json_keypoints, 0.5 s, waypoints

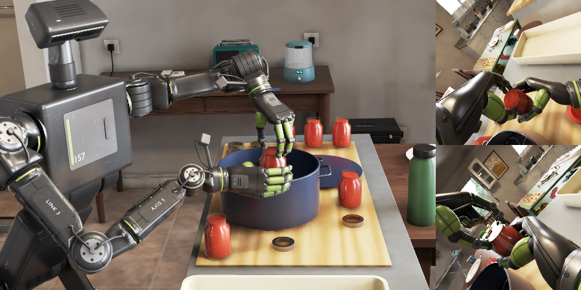R 467 267 1025, 15 98 -9, 99 -15 0, 57, tips 15 10 125, 21 83 126, 4 82 125, -12 83 122, -27 88 109. L 465 255 1077, 1 -3 -100, -97 26 -2, 44, tips 15 -17 124, 24 -76 126, 6 -76 125, -10 -43 56, -22 -42 51. Base. Camera 1293 -1065 1634, -57 75 -33, 81 59 -5
{"right": {"points": [449.2, 148.7, 1036.3, 429.0, 272.7, 1025.3, 505.5, 261.0, 1025.7], "thumb": [15.4, 9.9, 124.5], "index": [20.9, 82.7, 125.5], "middle": [4.1, 81.9, 125.4], "ring": [-12.4, 82.8, 121.8], "little": [-26.9, 87.8, 109.1]}, "left": {"points": [463.5, 259.2, 1197.0, 434.0, 263.6, 1076.5, 495.7, 247.0, 1077.7], "thumb": [15.1, -17.2, 124.0], "index": [23.8, -76.4, 125.6], "middle": [6.0, -75.7, 125.1], "ring": [-10.1, -43.1, 55.9], "little": [-22.1, -41.9, 50.9]}, "base": [0.0, 0.0, 0.000]}

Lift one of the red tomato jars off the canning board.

{"right": {"points": [449.1, 148.5, 1036.5, 439.1, 270.9, 1025.5, 495.2, 262.4, 1025.8], "thumb": [17.4, 43.7, 117.5], "index": [20.9, 64.9, 123.2], "middle": [4.0, 71.3, 123.5], "ring": [-12.6, 76.1, 121.5], "little": [-27.6, 80.2, 109.1]}, "left": {"points": [463.3, 258.9, 1198.4, 441.1, 261.3, 1078.0, 488.2, 248.7, 1079.0], "thumb": [16.9, -34.2, 121.0], "index": [22.8, -66.8, 124.1], "middle": [6.0, -67.1, 123.1], "ring": [-10.4, -42.4, 56.1], "little": [-21.5, -41.4, 51.2]}}
